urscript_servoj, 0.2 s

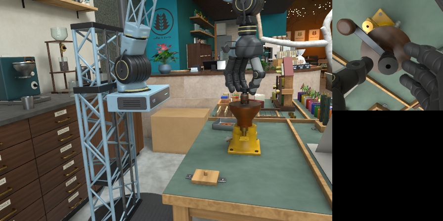R joints 25 16 4 115 0 52 -150, 569 -194 228, -3 4 -100, -62 78 4, 47, tips 0 -36 176, 30 33 178, 0 34 178, -30 34 178. Torso joints 480. Camera 544 -1109 349, -28 94 -21, 96 27 -6
servoj([0.4425, 0.2709, 0.0754, 2.0036, 0.0060, 0.9044, -2.6189])
rq_move(177)
set_thumb([0.000, -0.036, 0.176])
set_index([0.030, 0.033, 0.178])
set_middle([0.000, 0.034, 0.178])
set_ring([-0.030, 0.034, 0.178])
set_torso([0.480])

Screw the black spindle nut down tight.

servoj([0.4420, 0.2709, 0.0757, 2.0039, 0.0052, 0.9041, -2.6170])
set_thumb([0.000, -0.035, 0.176])
set_index([0.030, 0.033, 0.177])
